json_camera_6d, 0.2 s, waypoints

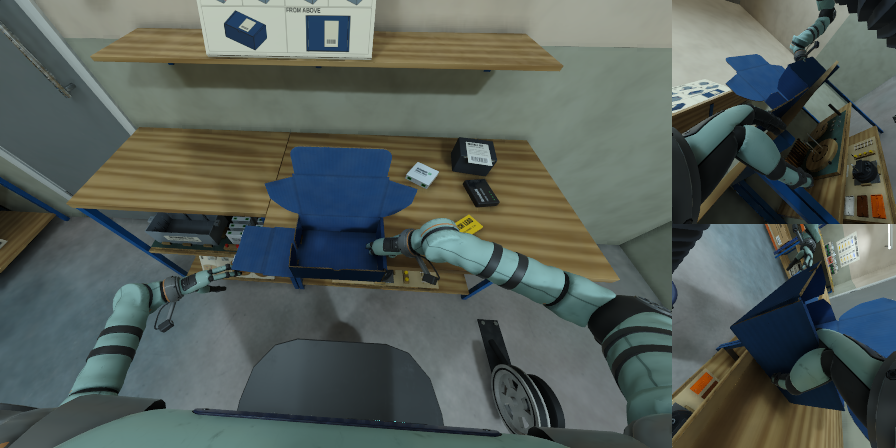R 121 80 626, 4 25 97, -99 -11 7, 4, tips 10 31 103, 17 48 104, 4 49 104. L -303 162 640, 58 19 79, -68 65 34, 70, tips 12 3 105, 17 -80 106, 3 -81 105. Base. Head 3 49. Camera 1364, -1 -56 -83
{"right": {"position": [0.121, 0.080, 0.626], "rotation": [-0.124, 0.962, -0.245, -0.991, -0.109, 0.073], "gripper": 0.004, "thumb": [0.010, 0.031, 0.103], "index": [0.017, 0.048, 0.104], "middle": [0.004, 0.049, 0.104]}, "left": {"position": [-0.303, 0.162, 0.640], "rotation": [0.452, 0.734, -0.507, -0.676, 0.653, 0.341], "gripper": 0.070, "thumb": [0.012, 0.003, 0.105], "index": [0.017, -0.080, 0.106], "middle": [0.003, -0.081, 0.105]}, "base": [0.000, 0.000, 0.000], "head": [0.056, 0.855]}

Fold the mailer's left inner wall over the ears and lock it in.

{"right": {"position": [0.122, 0.083, 0.630], "rotation": [-0.126, 0.963, -0.239, -0.991, -0.111, 0.076], "gripper": 0.000, "thumb": [0.015, 0.048, 0.096], "index": [0.017, 0.040, 0.101], "middle": [0.003, 0.044, 0.102]}, "left": {"position": [-0.248, 0.082, 0.564], "rotation": [0.251, 0.797, -0.550, -0.734, 0.527, 0.428], "gripper": 0.070, "thumb": [0.013, 0.003, 0.105], "index": [0.017, -0.080, 0.106], "middle": [0.003, -0.081, 0.105]}, "base": [0.000, 0.001, 0.000], "head": [0.063, 0.858]}
